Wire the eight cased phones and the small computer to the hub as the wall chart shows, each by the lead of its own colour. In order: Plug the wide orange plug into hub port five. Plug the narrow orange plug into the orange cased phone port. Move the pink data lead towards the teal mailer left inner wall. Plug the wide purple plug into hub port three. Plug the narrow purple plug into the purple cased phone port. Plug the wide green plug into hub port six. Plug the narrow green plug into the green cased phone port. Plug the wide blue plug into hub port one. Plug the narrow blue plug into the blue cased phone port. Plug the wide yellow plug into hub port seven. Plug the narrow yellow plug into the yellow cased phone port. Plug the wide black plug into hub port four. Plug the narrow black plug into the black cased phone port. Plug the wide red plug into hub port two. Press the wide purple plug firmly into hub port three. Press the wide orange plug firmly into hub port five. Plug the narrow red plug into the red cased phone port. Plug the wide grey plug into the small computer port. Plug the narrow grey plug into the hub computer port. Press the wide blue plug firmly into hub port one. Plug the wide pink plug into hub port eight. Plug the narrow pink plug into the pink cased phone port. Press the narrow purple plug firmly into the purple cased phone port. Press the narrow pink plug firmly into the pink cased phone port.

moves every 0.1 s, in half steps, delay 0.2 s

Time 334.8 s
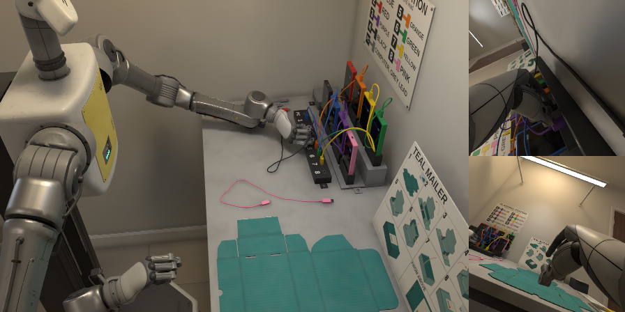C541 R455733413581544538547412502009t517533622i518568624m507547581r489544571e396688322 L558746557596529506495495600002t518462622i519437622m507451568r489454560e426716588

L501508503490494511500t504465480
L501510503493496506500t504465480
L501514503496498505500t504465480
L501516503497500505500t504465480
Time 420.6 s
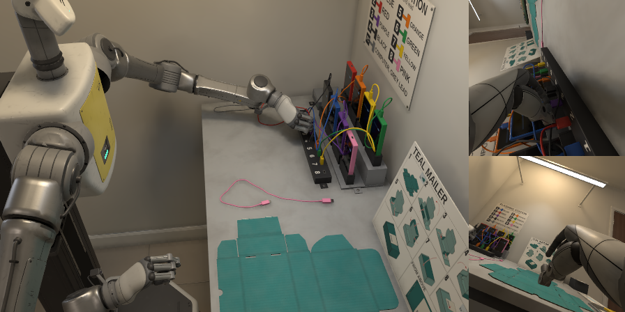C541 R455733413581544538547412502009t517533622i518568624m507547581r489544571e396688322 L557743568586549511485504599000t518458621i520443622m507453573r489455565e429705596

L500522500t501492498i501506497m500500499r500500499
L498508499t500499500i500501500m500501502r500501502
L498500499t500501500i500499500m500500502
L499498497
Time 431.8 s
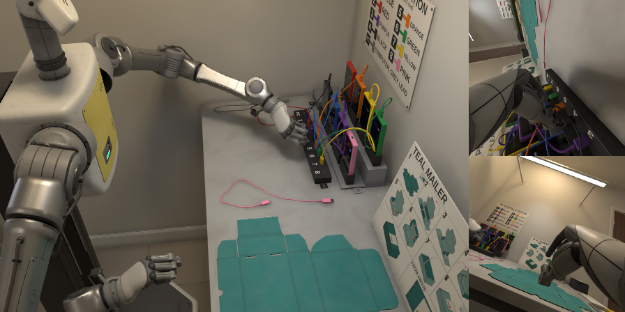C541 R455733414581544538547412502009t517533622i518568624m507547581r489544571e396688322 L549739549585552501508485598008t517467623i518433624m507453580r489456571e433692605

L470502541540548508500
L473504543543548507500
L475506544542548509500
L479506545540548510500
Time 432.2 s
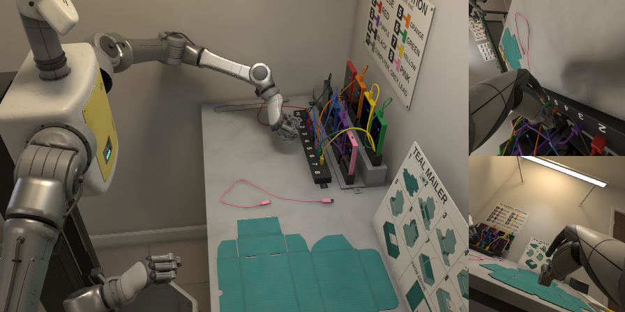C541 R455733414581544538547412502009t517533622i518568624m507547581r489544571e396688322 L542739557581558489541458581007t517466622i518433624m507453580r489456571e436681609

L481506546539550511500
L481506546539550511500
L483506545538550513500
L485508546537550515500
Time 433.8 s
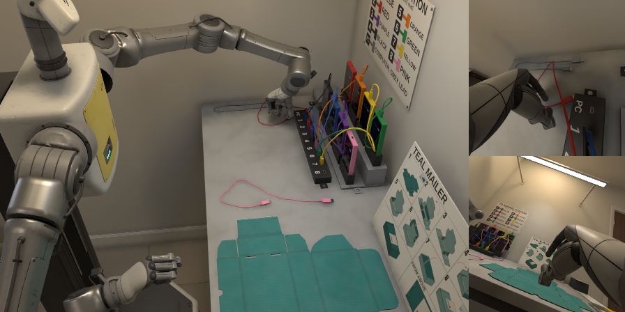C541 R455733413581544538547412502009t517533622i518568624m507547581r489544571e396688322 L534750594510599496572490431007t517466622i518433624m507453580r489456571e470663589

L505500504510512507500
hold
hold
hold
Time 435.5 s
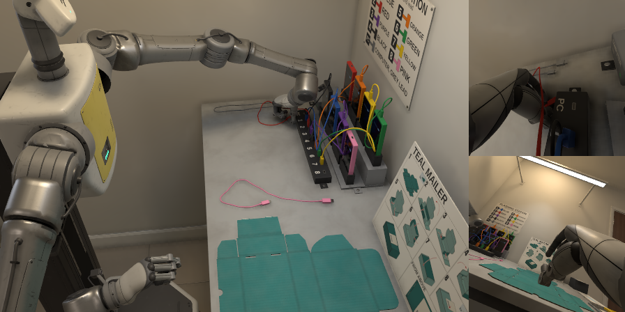C541 R455733413581544538547412502009t517533622i518568624m507547581r489544571e396688322 L538758597504600503566500425001t518462620i519436620m507453579r489456570e477670577

Lt503472488i505525485m500500497r500500497
Lt503472488m500500497r500500497
Lt503473488m500500497r500500497
Lt502477490i505522487m500500497r500499497
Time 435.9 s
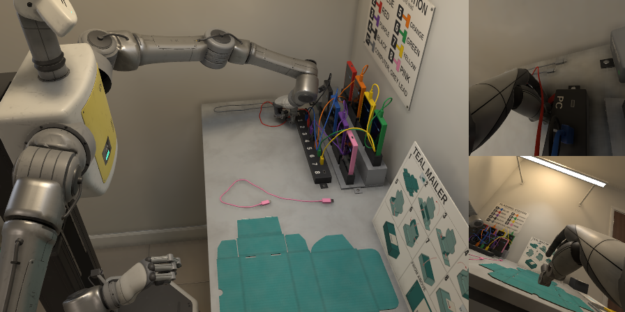C541 R455733413581544538547412502009t517533622i518568624m507547581r489544571e396688322 L538759597505600503566499425000t519455618i520441619m507453575r489456566e477670577

L498510504t501480492i504520490m500500497r500499497
L498498504t501483494i503517492m500500497
L498484504t501486495i503515494m500499498r500499499
L498472504t500488495i502513494m500499500
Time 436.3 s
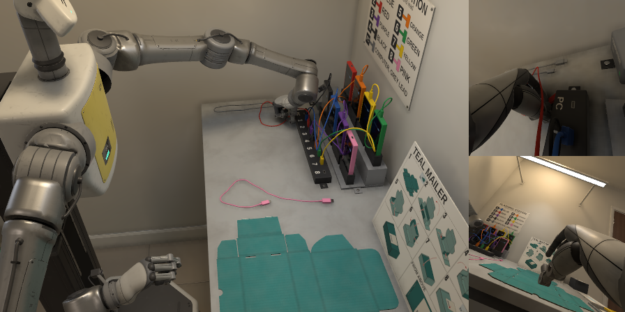C541 R455733413581544538547412502009t517533622i518568624m507547581r489544571e396688322 L538758597504600503566500425000t519455620i520441620m507453571r489455563e477669578

L498466499t501488495r500500501
L496474498t501487494i503514493m500500502
Lt501486494i503515493m499500501
Lt501485493i503516492
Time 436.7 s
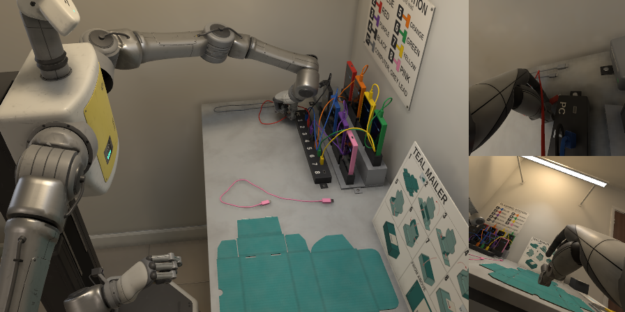C541 R455733414581544538547412502009t517533622i518568624m507547581r489544571e396688322 L538753598504600503566500425000t519455621i519441622m507452571r489455563e476666581

Lt502483492i504517490m500500499
L496498498t502482491i504518489
L489496490t502481491i504519489
L480492482t502481490
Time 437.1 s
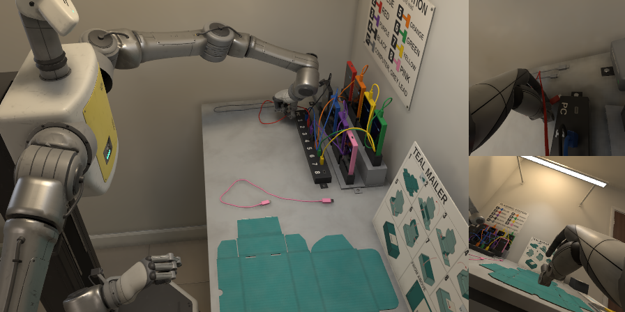C541 R455733413581544538547412502009t517533622i518568624m507547581r489544571e396688322 L538753598504600503566500425000t519455621i519442622m507452571r489455563e476665581

L468488470t502480490i504520488m500500501
L461482464498496499500t502478489i504521487
L468458474491480491500t503477488i505521486
L480430486484462482500t503476487i505522485
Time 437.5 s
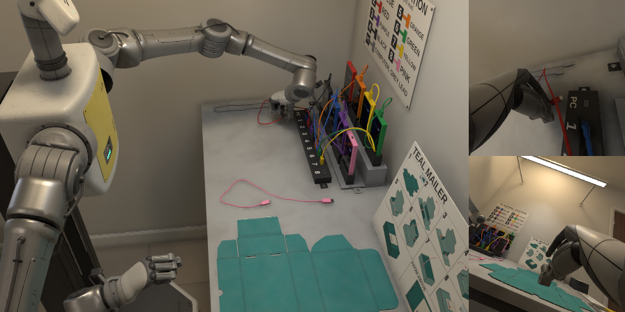C541 R455733413581544538547412502009t517533622i518568624m507547581r489544571e396688322 L533751592505600503566499425000t519456622i520442623m507453571r489455563e472663586

L488412497480454477500t503475487i505523484m500500499r500500499
L493404501478452476500t503475486i505524483
L498404504479450475500t503474486
L503404504477450474500t504473485i506525482
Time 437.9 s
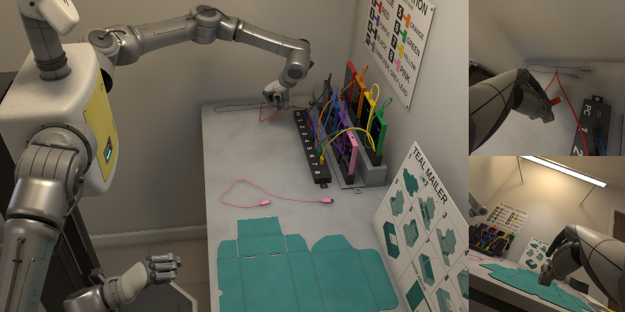C541 R455733413581544538547412502009t517533622i518568624m507547581r489544571e396688322 L530737590518598495582483445000t519456622i519442623m507453571r489455563e466657595

L510406502477452474500t504472484i506526481m500499499
L517406501478454472500t504472483i506527480r500499499
L525410498479454470500t504471483
L530414496476454471500t504470482i507528479
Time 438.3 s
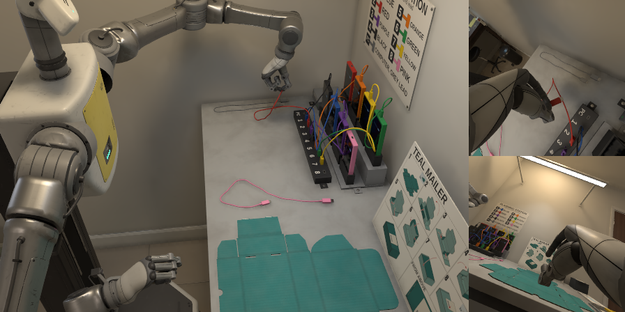C541 R455733414581544538547412502009t517533622i518568624m507547581r489544571e396688322 L533717590539592491589460480000t519456623i519442624m507452570r489455563e457649604

L540420490474456470500t504469481i507528478
L550426488473458468500t504468480i507529477
L556436484471460467500t504468480m500500499
L560444486470462466500t504467480i507530476
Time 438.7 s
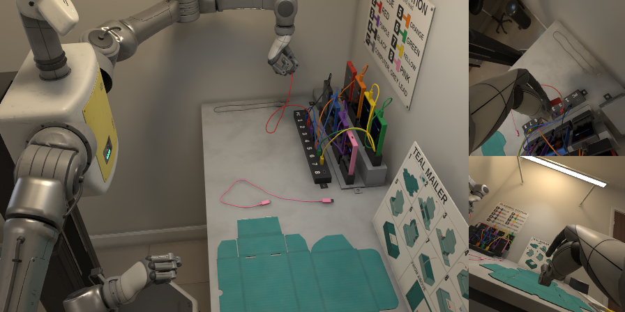C541 R455733414581544538547412502009t517533622i518568624m507547581r489544571e396688322 L543697588563577493577440522000t519456623i519442624m507452570r489454562e450644608

L563452488469462468500t505467479i508531475r500500499
L566458491467462467500t505466478
L568468496465462466500t505466477i508532473
L565476502463462465500t505465477m500500499
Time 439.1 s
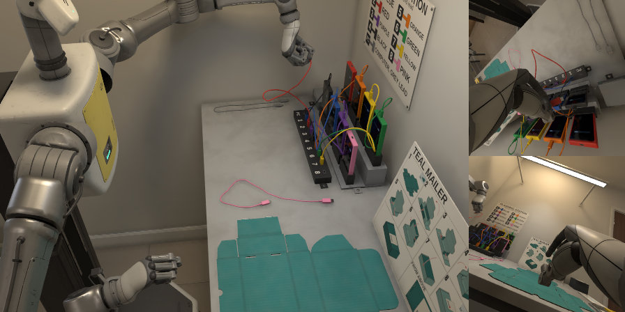C541 R455733414581544538547412502009t517533622i518568624m507547581r489544571e396688322 L558686586580560498551434555000t519456623i519442624m507452569r489454561e450647609

L564482510463462465500t505465477
L561488515463464465500t505465477
L559496516463462465500t505465477
L557502520464462468500t505465477
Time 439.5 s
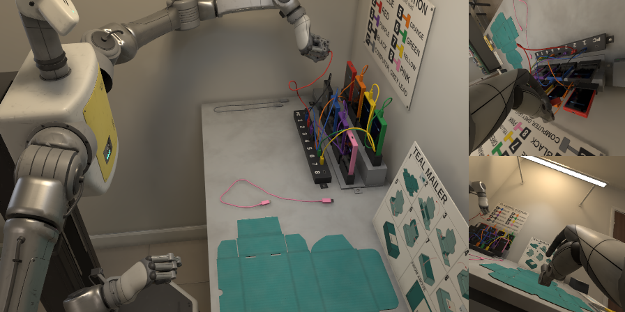C541 R455733414581544538547412502009t517533622i518568624m507547581r489544571e396688322 L571681588590543507521442579000t519455623i519442624m507452568r489454561e449652608

L556510517464462468500t505465477
L554516512462462467500t505465477
L548522507466464469500t505465477
L539524503471468473500t505465477
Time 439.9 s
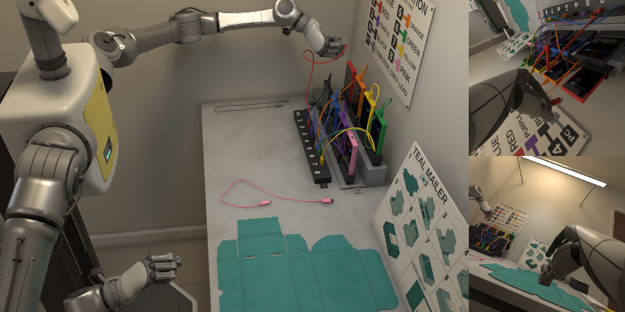C541 R455733414581544538547412502009t517533622i518568624m507547581r489544571e396688322 L585681593593525525483469594000t519455623i519442624m507452568r489454561e451668605

L527524499478474481500t505465477
L516522499484480486500t505465477
L505518498493488492500t505465477
L499516497t505465477
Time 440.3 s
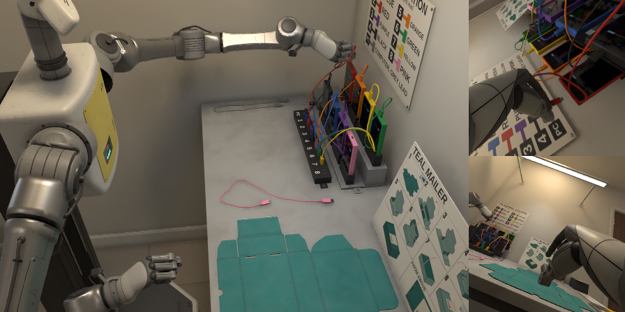C541 R455733414581544538547412502009t517533622i518568624m507547581r489544571e396688322 L591685594591518538463488592000t519455623i519442624m507452568r489454561e452677600

Lt505465477
L498502499t505465477
Lt505465477
L498498499t505465477
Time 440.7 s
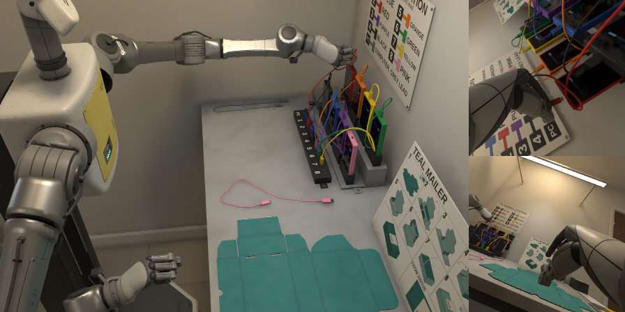C541 R455733414581544538547412502009t517533622i518568624m507547581r489544571e396688322 L592688594590517541460491591000t519455623i519442624m507452568r489454561e453681598

Lt505465477
Lt505465477
L496496498t505465477
Lt505465477
Lt505465477
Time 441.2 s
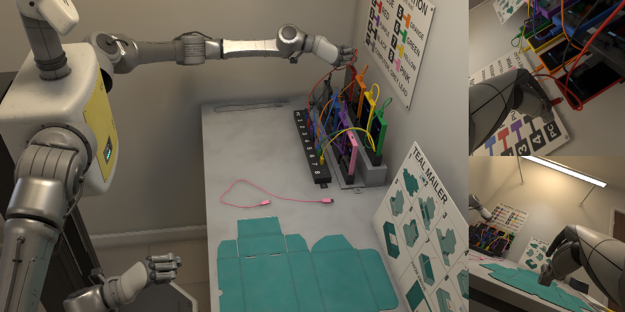C541 R455733414581544538547412502009t517533622i518568624m507547581r489544571e396688322 L592688594590517541460491591000t519455623i519442624m507452568r489454561e453681598

Lt505465477
Lt505465477
Lt505465477
Lt505465477
Lt505465477
Lt505465477
Lt505465477
Lt505465477
Lt505465477
Lt505465477
Lt505465477
Lt505465477
L497496496495496506500t505465477
L498496495490490513500t505465477
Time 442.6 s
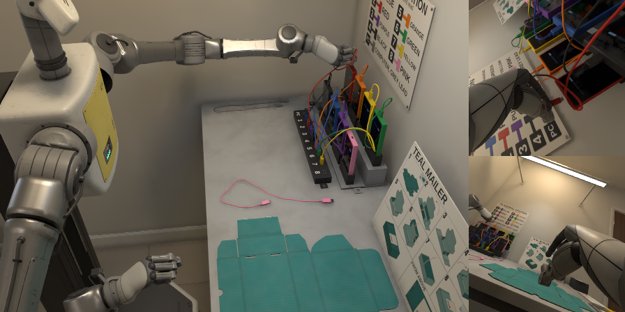C541 R455733414581544538547412502009t517533622i518568624m507547581r489544571e396688322 L592688594590517541460491591000t519455623i519442624m507452568r489454561e452681598

L497494496487486518500t505465477
L496496498486486520500t505465477
L496494498486486520500t505465477
L497496496486486520500t505465477
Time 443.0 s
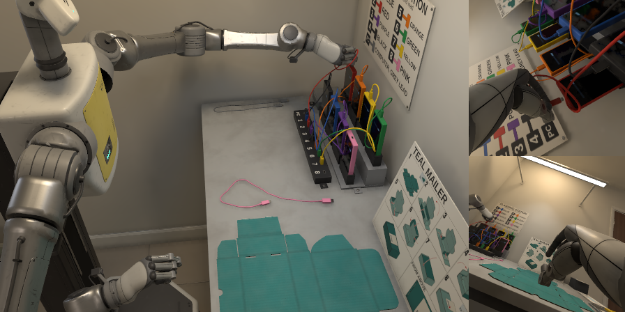C541 R455733414581544538547412502009t517533622i518568624m507547581r489544571e396688322 L592688593584528546454493588000t519455623i519442624m507452568r489454561e454666603

L496498498491490515500t505465477
L496504500t505465477
L496506498t505465477
L498502499t505465477
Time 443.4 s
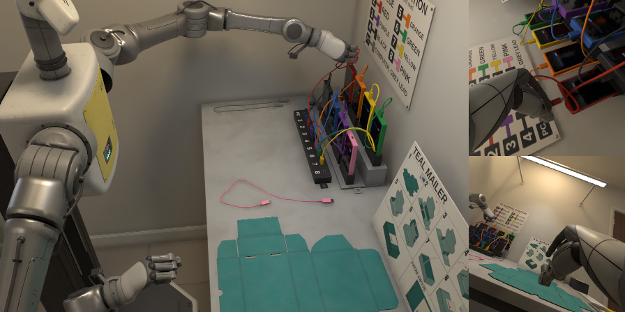C541 R455733413581544538547412502009t517533622i518568624m507547581r489544571e396688322 L591689593576540550447494585000t519455623i519442624m507452568r489454561e457655603

Lt505465477
Lt505465477
Lt505465477
Lt505465477
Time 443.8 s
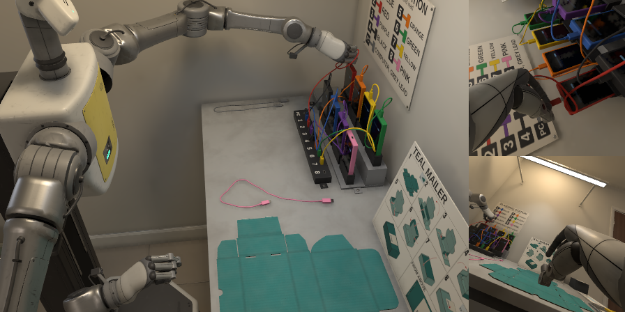C541 R455733414581544538547412502009t517533622i518568624m507547581r489544571e396688322 L591689594576541550447494585000t519456623i519442624m507452568r489454561e457655603

Lt505465477
Lt505465477
Lt505465477
Lt505465477
Lt505465477
Lt505465477
Lt505465477
L496504498499498497500t505465477
L496510498500494496500t505465477
